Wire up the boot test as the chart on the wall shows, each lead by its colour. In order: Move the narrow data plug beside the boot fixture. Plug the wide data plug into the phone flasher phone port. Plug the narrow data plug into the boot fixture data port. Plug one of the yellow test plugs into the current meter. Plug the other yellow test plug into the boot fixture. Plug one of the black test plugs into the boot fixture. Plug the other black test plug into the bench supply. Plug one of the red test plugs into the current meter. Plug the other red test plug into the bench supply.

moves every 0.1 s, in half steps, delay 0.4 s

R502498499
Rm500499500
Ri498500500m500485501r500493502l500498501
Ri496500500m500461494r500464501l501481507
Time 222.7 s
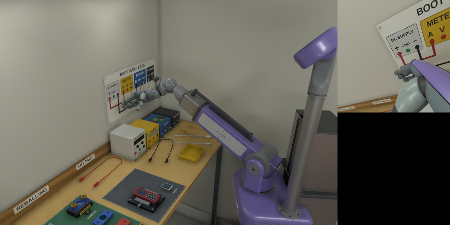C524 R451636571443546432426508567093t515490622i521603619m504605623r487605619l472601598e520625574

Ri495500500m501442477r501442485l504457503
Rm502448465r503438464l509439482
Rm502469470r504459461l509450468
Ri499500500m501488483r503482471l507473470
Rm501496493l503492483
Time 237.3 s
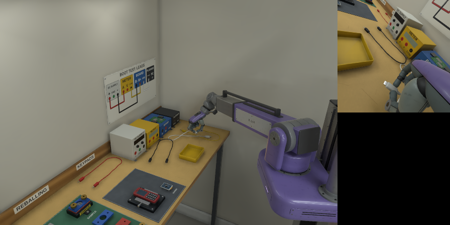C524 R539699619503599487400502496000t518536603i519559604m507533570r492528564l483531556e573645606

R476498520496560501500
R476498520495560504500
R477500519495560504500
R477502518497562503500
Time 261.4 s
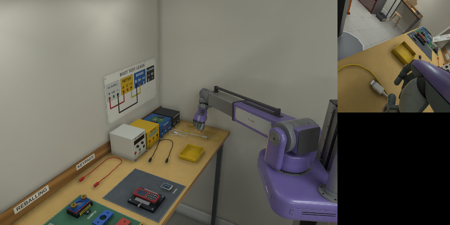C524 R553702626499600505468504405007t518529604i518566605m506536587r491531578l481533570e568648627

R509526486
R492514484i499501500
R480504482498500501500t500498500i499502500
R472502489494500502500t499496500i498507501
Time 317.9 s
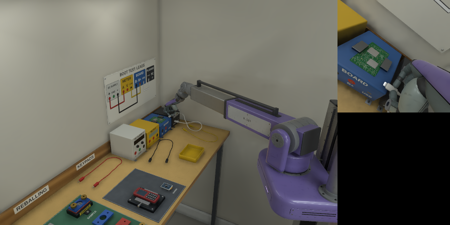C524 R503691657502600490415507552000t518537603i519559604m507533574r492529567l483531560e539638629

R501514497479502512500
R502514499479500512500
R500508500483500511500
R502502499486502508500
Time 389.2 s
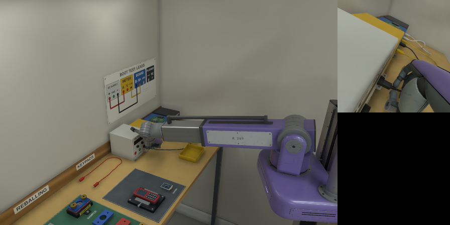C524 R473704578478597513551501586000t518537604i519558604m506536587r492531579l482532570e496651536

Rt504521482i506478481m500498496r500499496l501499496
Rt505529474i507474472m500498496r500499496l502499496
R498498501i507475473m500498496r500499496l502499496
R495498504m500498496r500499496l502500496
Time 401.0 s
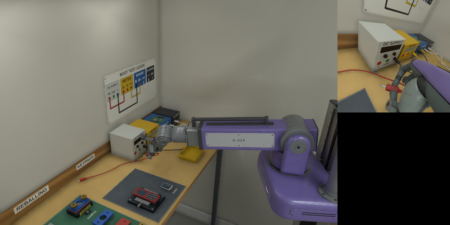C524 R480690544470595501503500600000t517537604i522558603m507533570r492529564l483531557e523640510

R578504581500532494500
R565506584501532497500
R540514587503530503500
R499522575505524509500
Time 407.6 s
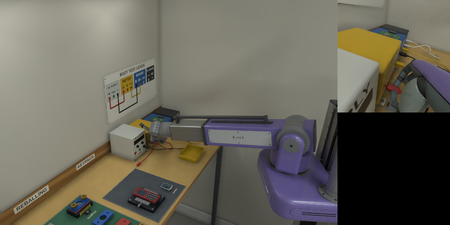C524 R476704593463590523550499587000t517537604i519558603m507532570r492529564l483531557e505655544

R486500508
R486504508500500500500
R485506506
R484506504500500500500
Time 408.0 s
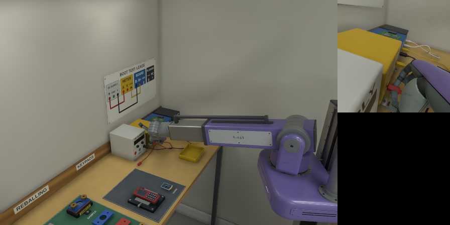C524 R475703593463590523551499586000t517538603i519558603m507532570r492529564l483531556e503655545

R485504501
R485502499
R485502501
R486502503
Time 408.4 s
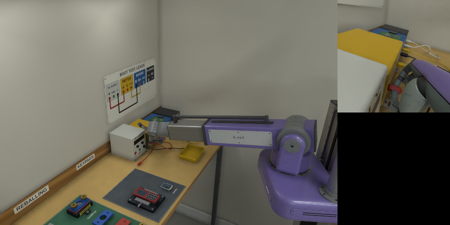C524 R475703594463590524552499585000t516538603i519559602m507532570r492529564l483531556e503655545

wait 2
R494500502499496498500
R502500499499494498500
R506500498499494498500
R507498497
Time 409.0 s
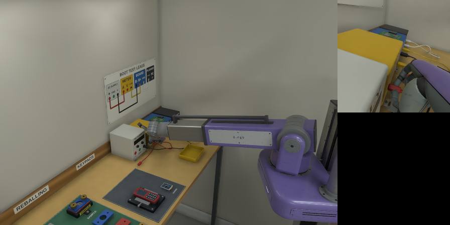C524 R475703594463590524552499585000t516539603i519559602m507532570r492529564l483531556e503655545

R506498498500498500500
R504498499500498500500
R504498499
hold
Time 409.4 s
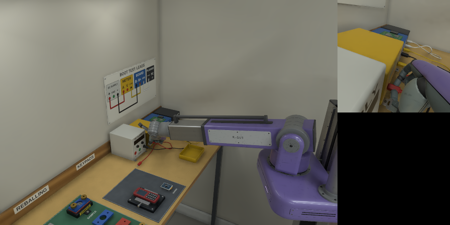C524 R475704593463590522549499587000t518538603i519559602m507532570r492529564l483531556e505655544

Rt503523484i505479484
Rt501508495i502492495r500500499
Rt500500499i500501500r500501500l499500500
Rt500499500r499500500l499500500
Ri499501500r499500500l501500500
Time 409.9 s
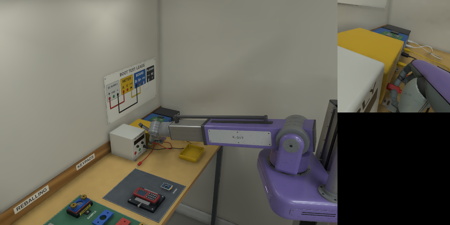C524 R475704593463590522548499587000t518538603i519559602m507532570r492529564l483531556e505655544

Rt500499500r500499500l501500500
Rt500497499i500502500
Rt499492501i499506501m500501505r500500503l500500502
Rt499491501i498507502m500502509r500501507l500500508
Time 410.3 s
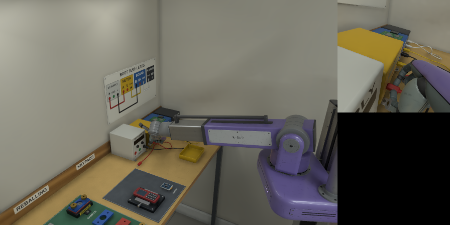C524 R476704593463590522549499587000t518537604i519561603m507532570r492529564l482531556e505655544

Rt500495500i499504501l500500506
R503494497i499500501m499503509r500500503l500501509
R509478490t500501499m500501504r499500505l500501505
R510462475497500499500t500502500i500499501m499502507r499502507l500502508
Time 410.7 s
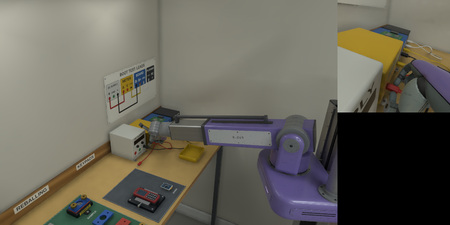C524 R476704593463590522549499587005t517530604i518566604m507533574r492529567l482530558e505655544

R499462441496502495500t500505500i501497500m500501505
R481478407494502490500i501495499
R462504390491502486500
R446524388490500485500t500502500i500495499
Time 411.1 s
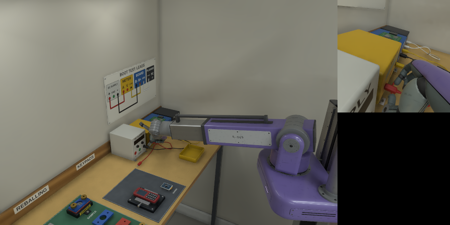C524 R477700591463591521549499587007t518529604i518566605m507535582r492530574l482531567e507651542

R437538398489498483500
R436540411490498485500t500502500i500498500
R447536439491498488500t500500499i500498499
R463528465495498493500t501508496i502491495m500499497r500499497l501500498
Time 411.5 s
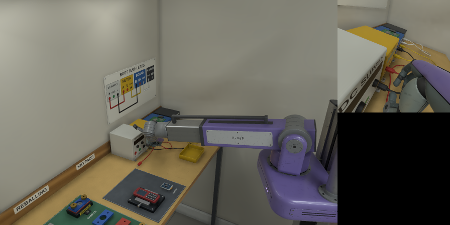C524 R470699570471594517550499587000t518534604i519561604m506536586r491532578l482532570e497649527

R483516485497498497500t500501500i500501500m500500501r500499500l501500500
R496504495i500502501l500500501
Rr500500501
hold
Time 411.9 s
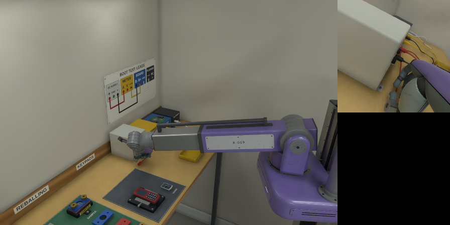C524 R459707556480597512548499587000t518536603i519557603m506536586r491532578l482532570e483654518

hold
hold
R501508502499500498500
R503518501
R509520496499500498500
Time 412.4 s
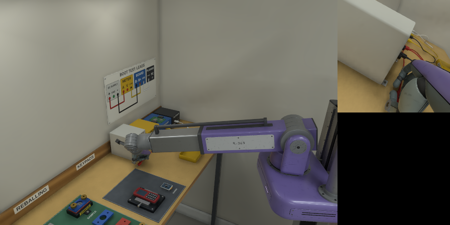C524 R459708555480597511548500588000t518536604i519559604m506536587r491531579l481532571e482655517

R518514491499500498500
R525508486
R530502484
R534500483
R534500483
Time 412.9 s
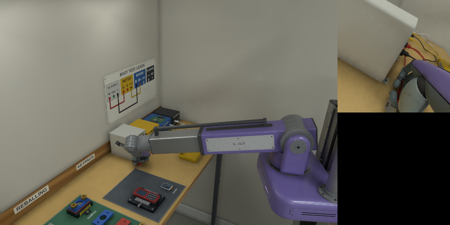C524 R460711555481598511548500588000t518536604i519559604m506536587r491531579l481532571e483658517

R530498484t499500501
R527498487
R517498494
R507500497
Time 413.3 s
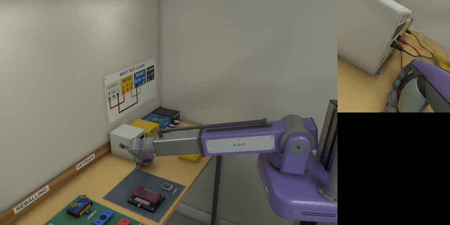C524 R466712551482598510548500588000t518536603i519559604m506536587r491531579l481532571e489658514

hold
Rt500499500
R501496502t500498501
R499484503501496502500
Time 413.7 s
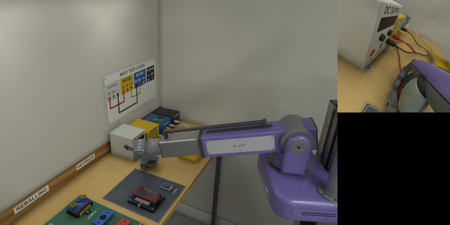C524 R470712549482598510548500588000t517537604i519559604m506536587r491531579l481532571e493658512

R497468503501490502500t500498501i499502501
R499462503501486502500t500495500i499505501
R501466504501484504500t500493500i498508501
R507472506502474506500
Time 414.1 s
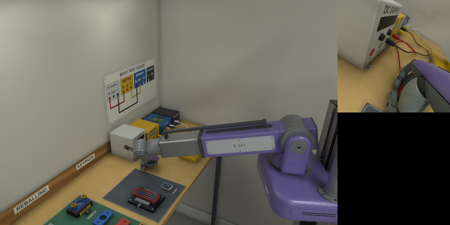C524 R470712549482598510548500588000t517536604i519559604m506536587r491531579l481532571e493657512

R511478506503462507500
R514484508501452508500i500501500
R515488511501446508500t500499499
R515490511500442511500
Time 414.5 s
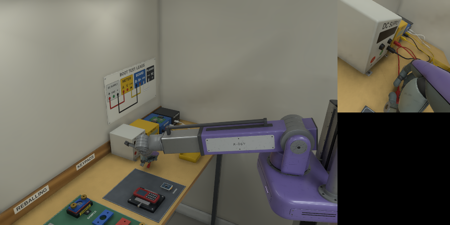C524 R469705550479597509538500592005t517530604i518565605m507536587r491531579l481532571e498651512

R514490509500442511500
R512492510499442509500
R511494511497442510500
R511494511497442508500
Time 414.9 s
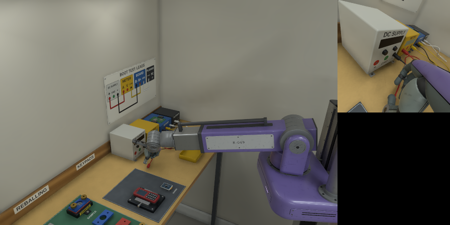C524 R472702551472596501503500600009t518528604i518567605m507536587r491531579l481532571e514649516

R510494509497442508500
R508496510495442508500
R505498509494442507500
R505498507494442507500
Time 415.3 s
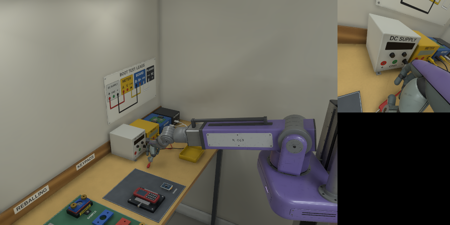C524 R474700552469594487462501593009t518528604i518567605m507536587r491531579l481532571e526649526

R503498501494446507500
R499498496495460504500
R497500493496472501500
hold
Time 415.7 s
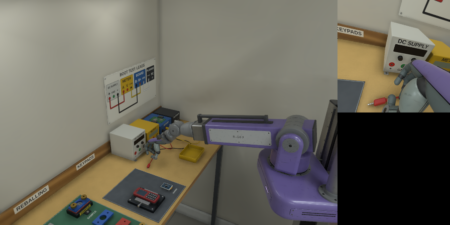C524 R475700554473592472428501570009t518528604i518567605m507536587r491531579l481532571e532649539

R499500498498496501500
hold
hold
R500506496500492500500
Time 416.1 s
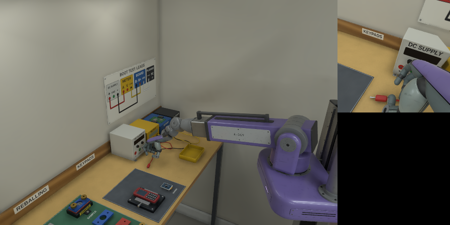C524 R475700552480591463413500548009t518528604i518567605m507536587r491531579l481532571e531650546

R499514492500484500500
R496522489500476500500
R494528485500470500500
R494534485500472500500
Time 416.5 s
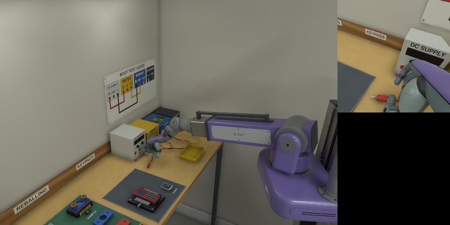C524 R475700552480591463412500548009t518528604i518567605m507536587r491531579l481532571e531651546

R496536489498478501500
R500532494
R500524500500496500500
R502514499
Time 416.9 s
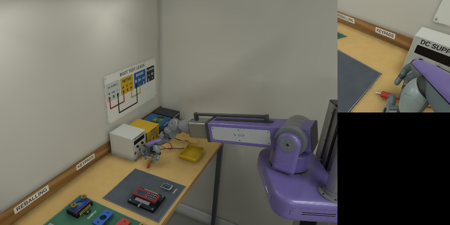C524 R474705549487591460405500531009t518528604i518567605m507536587r491531579l481532571e527656550

hold
hold
Rt500501500i500499500
Rt500505500i500496500
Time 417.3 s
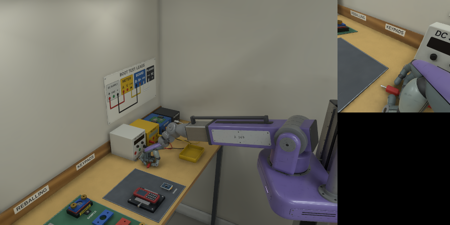C524 R474711548490591459403500523009t518528604i518567605m507536587r491531579l481532571e526661551

hold
Ri501496500
Rt500502500i501496499
Ri501496499
Rt500502500i500496499
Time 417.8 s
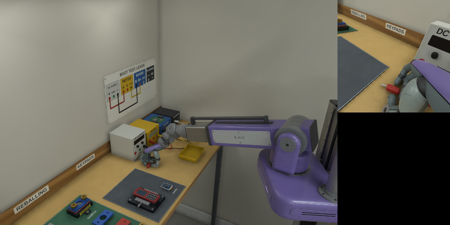C524 R474712548490591459403500523005t518530604i518565605m507536587r491531579l481532571e526661551

Rt500503500i500496499
Rt500504500i500496499
Rt500501499i500498499m500500499r500500499l501500500
Rt500506496i501494496m500499497r500499497l501500497
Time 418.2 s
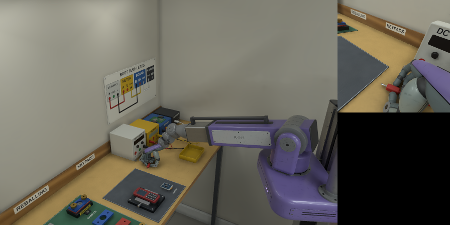C524 R474712548490591459403500524000t518533604i519560604m507536587r491531579l481532571e526661551

Rt501511493i502489493m500498496r500499496l502499496
Rt502513493i503488492m500498496r500499496
Rt501510495i502490495m500498496r500499496l502499496
Rt501505498i501495498m500498496r500499496l502499496
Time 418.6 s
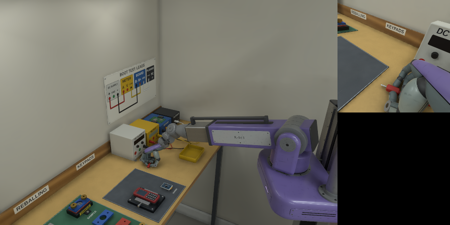C524 R474712548490591459403500524000t518535604i519558604m507536587r491531578l482532571e526661551

Rm500498496r500499496
Rt501505497i501494497m500499496r500499496l501499496
R500498500m500499496r500499496
R500490500m500499496r500499496l500500497
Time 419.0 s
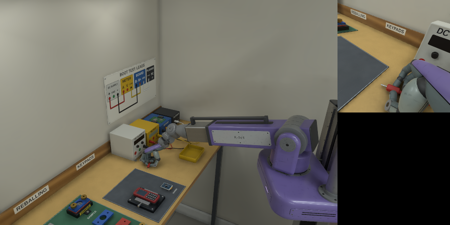C524 R474712548490591459403500524000t518536604i519557603m507534582r492530574l483531565e526661551

R500480500500502500500m500499496r500499496
R501476502500510500500
R501478504500522500500m500500497r500500496l500501498
R500482504501538502500
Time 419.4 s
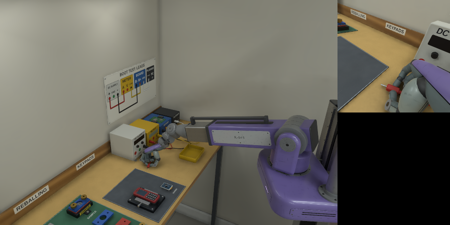C524 R474712548490591459403500524000t518536604i519558604m507532577r492529570l484530561e526660551

R498484505501550502500
R498486507500556500500t500506496i501493496m500501498r500500497
R498488507500558500500t501508495i502491495m500501498
R498490507500560500500t500509494i502490494m500501498
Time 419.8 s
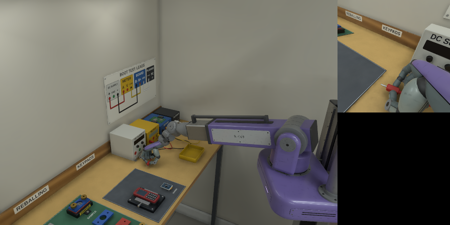C524 R474707549486591460406500534000t518536604i519558604m507531573r492528567l483530558e528656547

R498492505500560500500t501511493i502489493r500501498
R496494506502560499500t501512492i502488492m500500499
R494494507502560499500t502513491i502487491
R494494507502560499500
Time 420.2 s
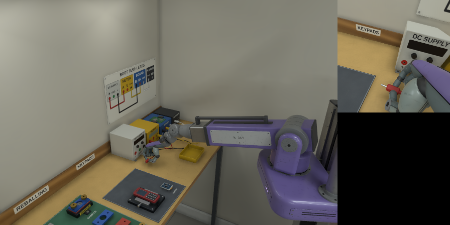C524 R473705551471590469427501568000t518536604i519558604m507532571r492528565l483531557e530654536

R495492508502560499500
R495494508502560499500i502487492l501500500
R495496508502560499500
R493496509502560499500
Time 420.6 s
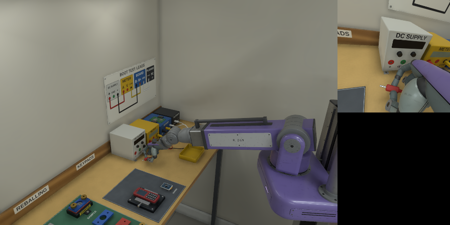C524 R471704553461591483462501592000t517537604i521557603m507533570r492529564l483531557e525653525

R491496510500560500500
R489498511500558500500
R489500511499554498500
R488504509499542498500
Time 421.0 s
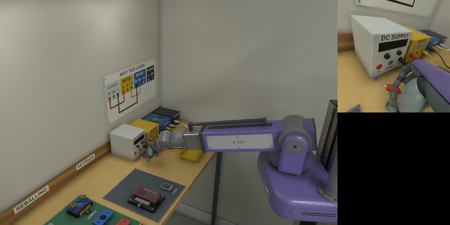C524 R470703555458591501504500600000t518537604i519557603m507532570r492529564l483531556e515653518

R488506509501528497500
R494504507502514499500t502511493i502489494
R499500503t501507495i501493496r499500498
Rt501505496i501495497
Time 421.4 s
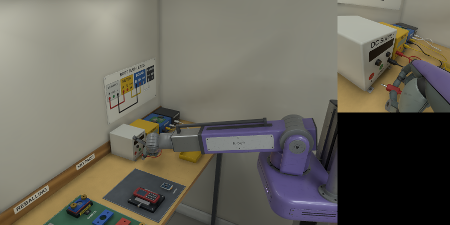C524 R468702558461591517542501591000t518537604i519557603m507532570r492529564l483531556e501653516

hold
R498498501i501494497
R491500504500502500500l500500501
R482500509500504500500
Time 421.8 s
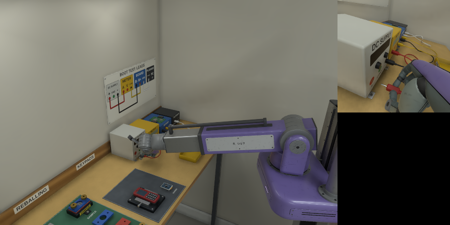C524 R467703559463590521550500587000t518537604i519558604m507532570r492529564l483531556e498654516

R480498510
R484498508
R488498507
R490498508
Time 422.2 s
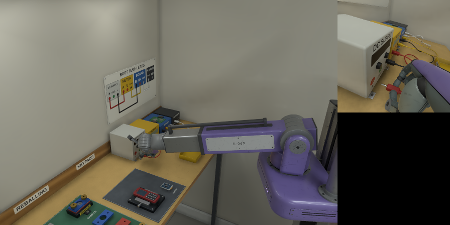C524 R465703559463591522551500586000t518537604i519559604m507532570r492529564l483531556e495654516

R493498505
hold
Rt501506496i501492496
Rt501507495i502491495
